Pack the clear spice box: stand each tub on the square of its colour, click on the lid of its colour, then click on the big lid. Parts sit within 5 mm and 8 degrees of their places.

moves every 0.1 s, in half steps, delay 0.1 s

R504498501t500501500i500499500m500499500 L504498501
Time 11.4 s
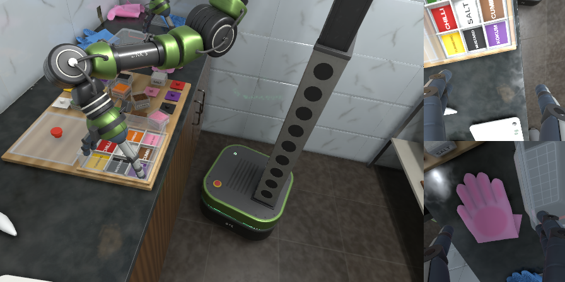C544 R461633538500600500410500544126t500425646i512574647m488574647e529554549 L458627354500600500590500457126t500575645i512426647m488426647e510570416

R497496509501496504500t500509500i500491500m500491500 L505500510494500500500
R487492525500492513500t500512500i500488500m500488500 L511506523484500496500
R472486549498482523500t500511500i500489500m500489500 L513512552468500495500
R462482576499472532500t500510499i500490499m500490499 L518512585453502496500
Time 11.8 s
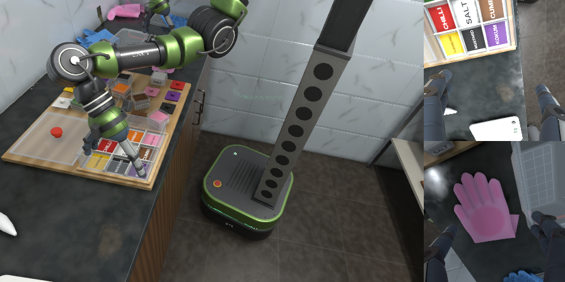C544 R458633540495600500408495540109t500436646i512562647m488562647e530555550 L459628357501600493590496457126t500575645i512426647m488426647e512573421

R462480599500458540500t500511500i500489500m500489500 L519508618444506503500
R473482616503448544500t500511500i500489500m500489500 L519500641443510509500
R497486620505438544500t500512500i500488500m500488500 L520494652451516518500
R526490618509432539500t500511500i500489500m500489500 L522492657460520522500
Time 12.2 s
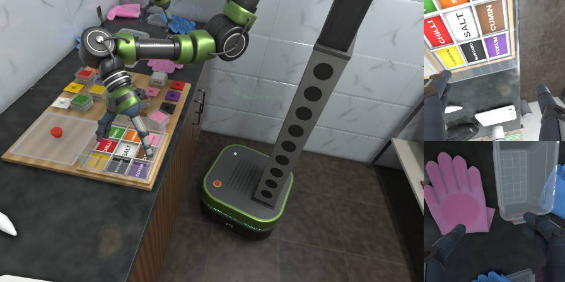C544 R452630558473596496405474515084t500449646i512550647m488550647e537563556 L461629377497593463588485456126t500575645i512426647m488426647e527584440

R560496605512428532500t500511500i500489500m500489500 L525492656472524526500
R590500592515426524500t500511500i500488500m500488500 L529492655482528527500
R615504576516426514500t500512500i500488500m500488500 L534494653492530529500
R631504562516426508500t500512500i500488500m500488500 L541496651501532528500
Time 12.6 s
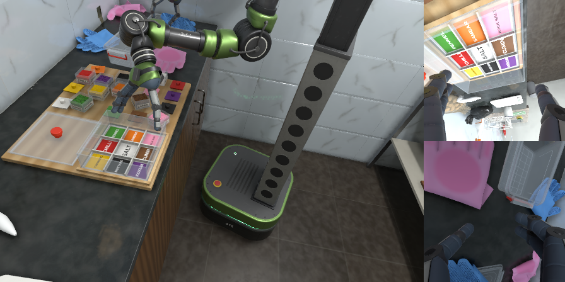C544 R463630574461591488412459475057t500462646i512536647m488536647e555576560 L465628402477585452583491445126t500575645i512426647m488426647e548589451

R641500551517426500500t500512500i500488500m500488500 L549502647508532526500
R644494543517428495500t500513500i500488500m500488500 L554508645515534524500
R646486538517430489500t500513500i500487500m500487500 L562516639522534523500
R643480535516430485500t500507500i500494500m500494500 L571524634527534518500
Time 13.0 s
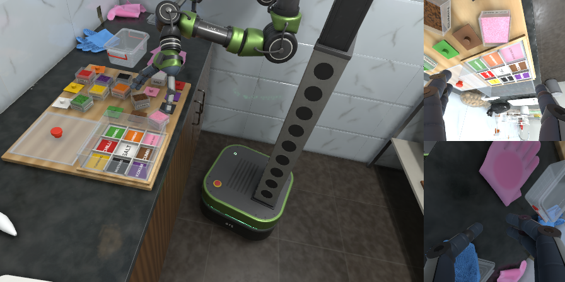C544 R486629581468593482430464438029t500477646i512523647m488523647e575585559 L472629426457582463572506431126t500575645i512426647m488426647e569588451

R638472535518432481500t500510497i500492498m500492498 L580534627533532514500
R632466535519434477500t500505500i500495500m500495500 L588542617537530509500
R616462533517444476500t500509497i500493498m500493498 L598552606540524502500
R595464530514454478500t500517492i500486495m500486495 L607558594541518498500
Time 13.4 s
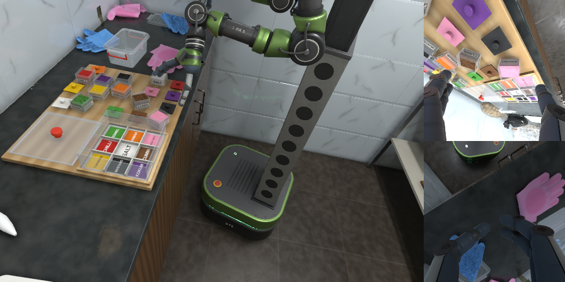C544 R508624587485597482455477414013t500485645i512515646m488515646e588588556 L485635446447584485559523422126t500575645i512426647m488426647e587582442

R567472522511468483500t500503499i500497499m500497499 L615566577541510492500
Rt500507498i500494498m500494498 L620572562542504490500
Rt500490505i500506503m500506503 L625578547540496485500
L631582532537490481500
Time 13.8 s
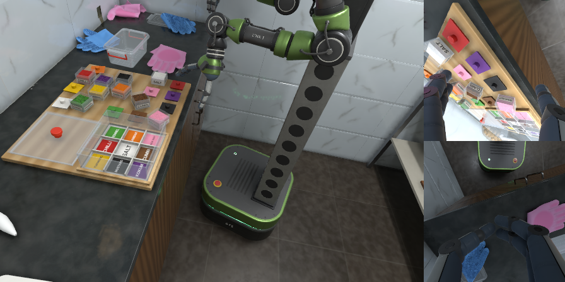C544 R517621590495599485466484407000t500493642i512509644m488509644e592588555 L504646458451587506557537427126t500575645i512426647m488426647e598575432

L632584518533482480500
L634584506531476479500
L632580494526470480500
L630576487521466478500
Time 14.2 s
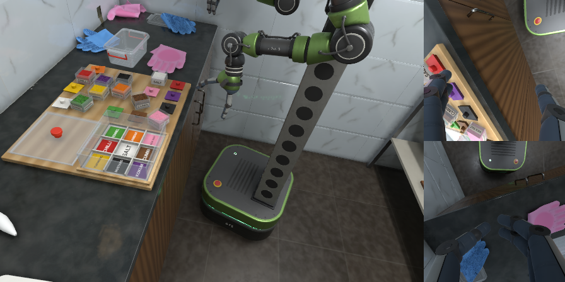C544 R517621590495599485466485407011t500485645i512514646m488514646e592588555 L525659460459590516569542441126t500575645i512426647m488426647e607568425

L617564483516466480500
L598552482511470483500
L567536486509480488500
L539520493505488493500
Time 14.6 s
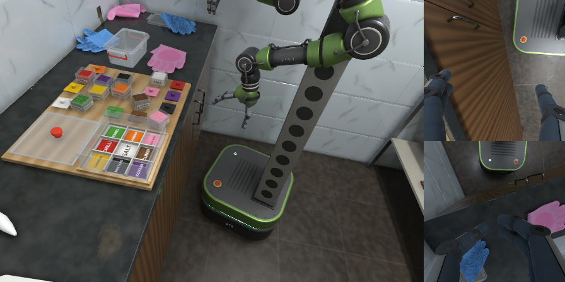C544 R517621590495599485466485407012t500485645i512514646m488514646e592588555 L542669457465592516582538458126t500575645i512426647m488426647e612563424

hold
hold
hold
hold
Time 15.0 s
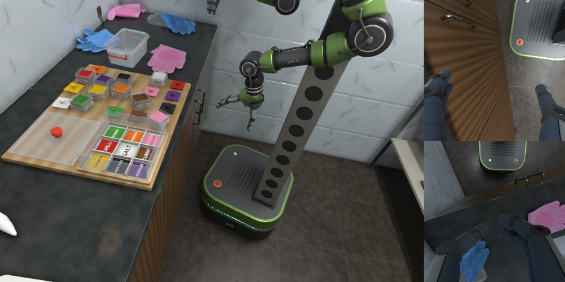C544 R517621590495599485466485407012t500485645i512514646m488514646e592588555 L544670457466593516584538460126t500575645i512426647m488426647e613562425

B500500501
B501502506
B502506516
B504511528
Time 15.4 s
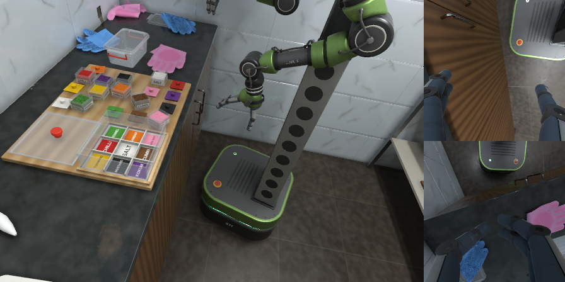C544 R515621588495599485467484407012t500485645i512514646m488514646e590588554 L545670455466593515584538462126t500575645i512426647m488426647e614563425

B506514539
B507518549
B508521558
L499500497 B509525566
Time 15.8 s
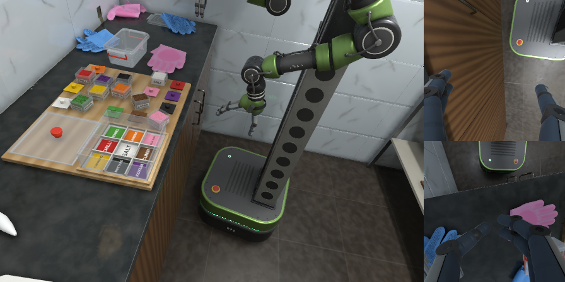C544 R497621571497599485480484403012t500485645i512514646m488514646e576588548 L545670443464593511589538473126t500575645i512426647m488426647e617563422

B509527572
B509529577
B510529581
B511530583
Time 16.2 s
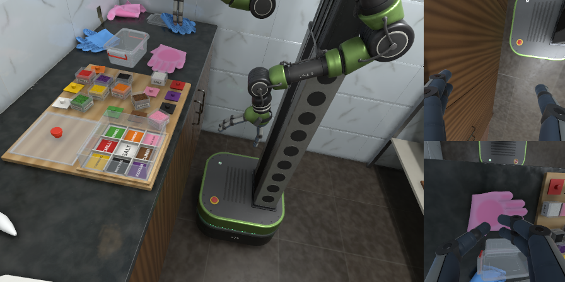C544 R474621538501599485502485401012t500485645i512514646m488514646e556588533 L548670424463593503592538493126t500575645i512426647m488426647e624563421

R503498500 B510530583
B510530581
B510529578
B510527574
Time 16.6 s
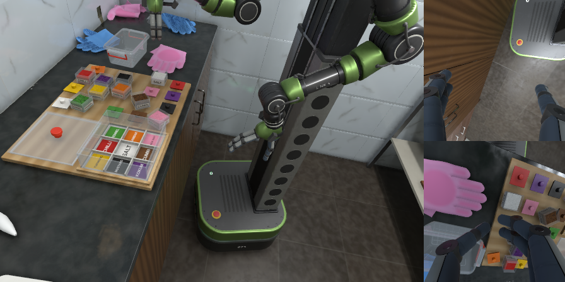C544 R458621499504599485525485404012t500485645i512514646m488514646e539588513 L557670405463593494591537515126t500575645i512426647m488426647e631563420

B509525568
B508522560
B507519551
B505515541
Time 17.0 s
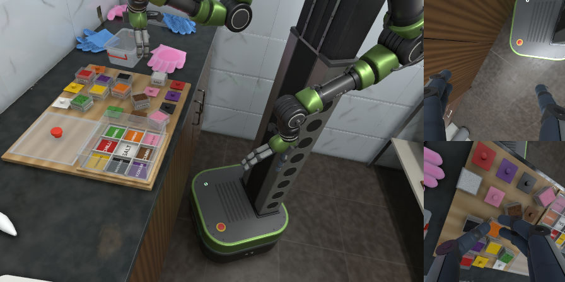C544 R452621466507599487542485410012t500485645i512514646m488514646e530588495 L566670392465593488587538531126t500575645i512426647m488426647e637563420

B504511530
B503506519
hold
hold
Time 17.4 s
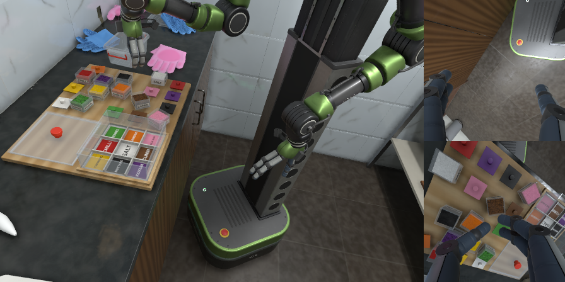C544 R452621455508599487547485413012t500485645i512514646m488514646e527588489 L570670388465593485585538537126t500575645i512426647m488426647e639563420

hold
hold
hold
hold
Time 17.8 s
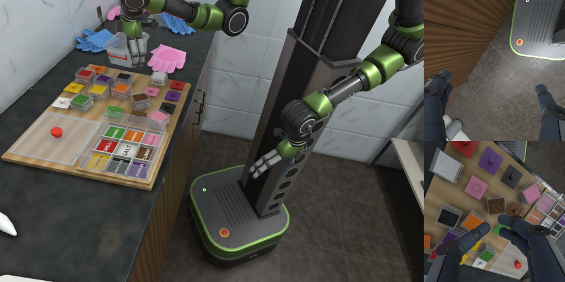C544 R452621456508599487547485413012t500485645i512514646m488514646e527588489 L570670389465593485585538536126t500575645i512426647m488426647e639563420

hold
R500510500e500510500 L500510500e500510500
R501526502e500526500 L501526502e500526500
R501546502e500542500 L501546502e498544501
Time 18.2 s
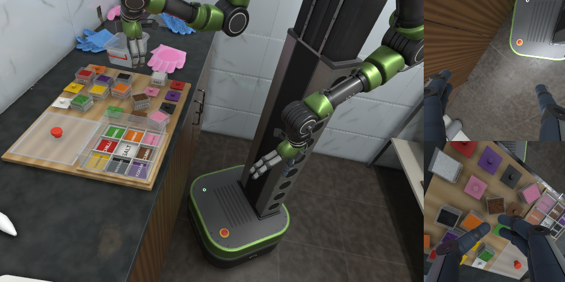C544 R452622456508599487547485413012t500485645i512514646m488514646e527588489 L570671388465593485585538536126t500575645i512426647m488426647e639563420

R501558502e503552501 L500558500e497554499
R500562500e503554501 L500562500e497558499
R500556500e500554500 L500556500e499556498
R502542499e497552499 L500542500e504548500
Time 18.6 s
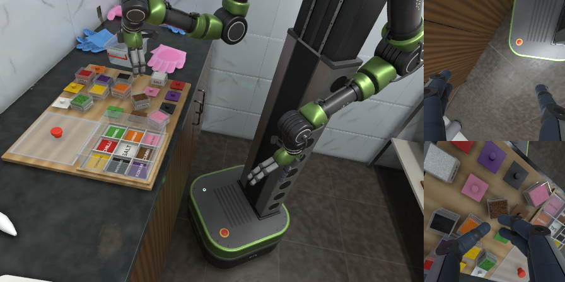C544 R452632456508599487547485413012t500485645i512514646m488514646e528598489 L570681388465593485585538536126t500575645i512426647m488426647e638573420

hold
hold
R500500500
hold
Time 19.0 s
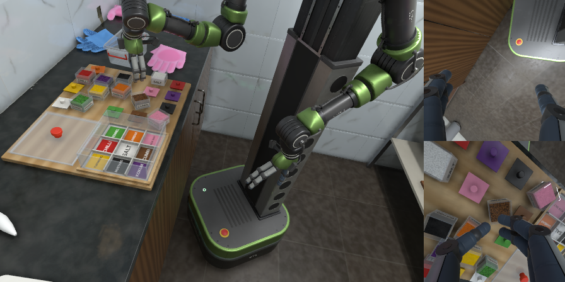C544 R452635456508599487547485413012t500485645i512514646m488514646e527602489 L570684388465593485585538536126t500575645i512426647m488426647e639577420

hold
E496500
E479500
E451501
E418502
E386502
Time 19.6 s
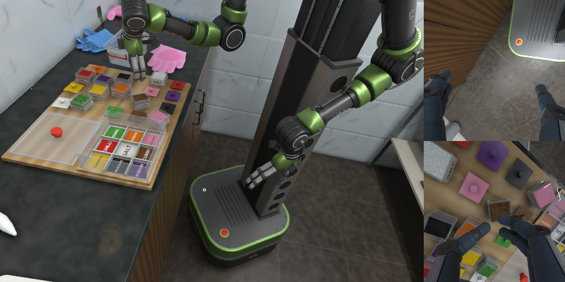C544 R452635456508599487547485413012t500485645i512514646m488514646e527602489 L570684388465593485585538536126t500575645i512426647m488426647e639577420

E361503
E346503
E340503
E345503
